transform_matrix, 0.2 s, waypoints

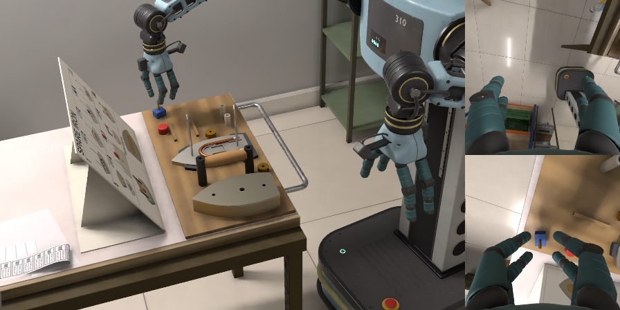R 553 -415 79, 0 1 -100, -18 98 1, 32, tips 19 -25 131, 19 24 131, -19 24 131, -19 -24 131. L 412 409 278, 0 0 -100, 0 -100 0, 112, tips 19 66 131, 19 -66 131, -19 -66 131, -19 66 131. Base. Camera 1033 1129 1057, -32 -73 -60, -90 44 -6
right matrix: -0.984 -0.176 -0.001 0.553 -0.176 0.984 0.006 -0.415 0.000 0.006 -1.000 0.079; gripper: 0.032; thumb: 0.019 -0.025 0.131; index: 0.019 0.024 0.131; middle: -0.019 0.024 0.131; ring: -0.019 -0.024 0.131
left matrix: 1.000 0.000 -0.002 0.412 0.000 -1.000 -0.001 0.409 -0.002 0.001 -1.000 0.278; gripper: 0.112; thumb: 0.019 0.066 0.131; index: 0.019 -0.066 0.131; middle: -0.019 -0.066 0.131; ring: -0.019 0.066 0.131
base: 0.000 0.000 0.000

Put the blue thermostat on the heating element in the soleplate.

right matrix: -0.984 -0.178 0.004 0.555 -0.178 0.984 -0.003 -0.421 -0.003 -0.003 -1.000 0.072; gripper: 0.033; thumb: 0.019 -0.025 0.132
left matrix: 1.000 0.000 -0.002 0.412 0.000 -1.000 -0.002 0.409 -0.002 0.002 -1.000 0.278
